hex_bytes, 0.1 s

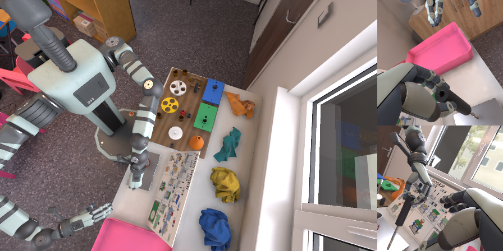R -304 853 -69, 42 74 52, 86 -51 4, 81, tips 13 -10 103, 18 89 104, 3 90 105, -11 90 102. L -186 890 34, -23 97 2, 1 -2 100, 17, tips 13 -23 104, 20 -53 105, 5 -53 105, -8 -36 47. Base. Camera 1829, 9 93 35, 100 -10 0

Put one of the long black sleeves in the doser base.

8008008008008008000008008008008008008008008008008008008007E77FE84A80287D802F6A7FF80D8068007F4800800800800800800800800800800
